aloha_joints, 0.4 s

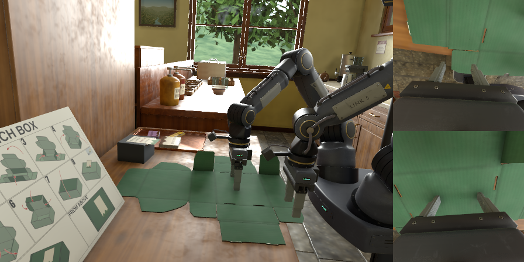R joints -35 51 -5 82 -15 59 40, 478 40 15, 0 0 -100, 0 -100 0, 91. L joints 8 9 6 121 -21 51 11, 350 244 45, 0 -8 -100, 0 -100 8, 62. Torso joints 396. Base. Camera 604 945 419, 1 -97 -26, -100 -3 5
[0.138, 0.149, 0.099, 2.120, -0.375, 0.894, 0.198, 0.56, -0.608, 0.885, -0.087, 1.432, -0.269, 1.028, 0.705, 0.83, 0.396, 0.000, 0.000, 0.000]

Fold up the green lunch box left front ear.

[0.134, 0.219, 0.085, 2.159, -0.418, 0.791, 0.248, 0.56, -0.599, 0.897, -0.087, 1.441, -0.269, 1.004, 0.702, 0.83, 0.394, 0.000, 0.000, 0.000]
